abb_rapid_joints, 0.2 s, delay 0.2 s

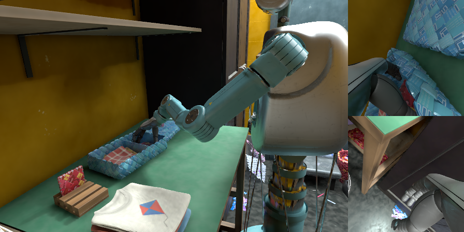R joints 0 93 -74 126 -14 -34 102, 141 -401 733, -34 0 -94, 94 0 -34, 42, tips 15 18 124, 21 75 126, 4 75 125. L joints 52 14 -60 79 4 -79 35, 591 130 823, 7 40 -91, -98 18 0, 96, tips 15 12 123, 21 -104 125, 4 -106 125. Torso joints 310. Base. Camera 83 973 1258, 38 -88 -30, -92 -38 -5
T_ROB_R: MoveAbsJ [0.2,93.3,-73.8,126.3,-13.8,-34.2,102.3], vmax, fine, tool0;
T_ROB_R: g_MoveTo 41.8;
T_ROB_R: Set_thumb [15.1,18.3,124.5];
T_ROB_R: Set_index [21.0,75.1,125.7];
T_ROB_R: Set_middle [3.9,75.1,125.4];
T_ROB_L: MoveAbsJ [52.2,13.7,-59.6,78.6,3.7,-79.3,35.1], vmax, fine, tool0;
T_ROB_L: g_MoveTo 96.0;
T_ROB_L: Set_thumb [14.8,11.8,123.1];
T_ROB_L: Set_index [20.6,-104.1,124.7];
T_ROB_L: Set_middle [4.2,-105.6,125.5];
Set_torso [309.8];
Set_base [0.0,0.0,0.0];

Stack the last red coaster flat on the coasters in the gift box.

T_ROB_R: Set_thumb [15.1,18.3,124.7];
T_ROB_R: Set_index [20.9,75.0,126.1];
T_ROB_R: Set_middle [3.8,74.9,125.0];
T_ROB_L: MoveAbsJ [52.9,14.1,-59.0,80.6,4.5,-81.4,34.3], vmax, fine, tool0;
T_ROB_L: Set_thumb [14.9,11.4,123.3];
T_ROB_L: Set_index [21.1,-106.2,124.1];
T_ROB_L: Set_middle [4.3,-106.6,125.4];
Set_base [-0.1,0.0,0.0];
